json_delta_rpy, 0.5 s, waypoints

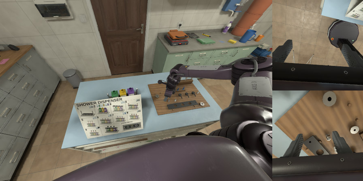R 467 -398 104, 0 1 -100, 77 -64 0, 64. L 325 484 457, 0 0 -100, 0 -100 0, 110. Base. Head -17 52. Camera 127 -23 753, 59 -18 -79, -30 -95 0

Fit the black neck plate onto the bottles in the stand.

{"right": {"position": {"x": -79.6, "y": -153.6, "z": -53.1}, "rotation": {"roll": -0.3, "pitch": -0.1, "yaw": 31.7}}, "left": {"position": {"x": 0.3, "y": -0.7, "z": 0.0}}, "base": {"forward": 0.1, "left": 0.1, "turn_left": 0.0}, "head": {"pan": 0.2, "tilt": 0.0}}
